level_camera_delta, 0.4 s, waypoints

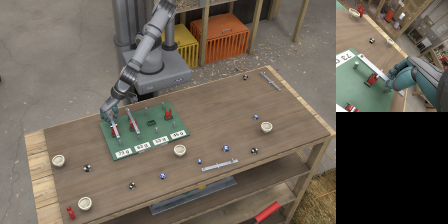R -242 1067 997, 4 100 -5, -93 2 -37, 7, tips 12 27 105, 18 46 106, 5 46 105. Base. Camera 1160, 0 72 70, 100 1 0

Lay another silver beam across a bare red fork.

R500513500500501500493t504522492i498487495m500492496 B500500500
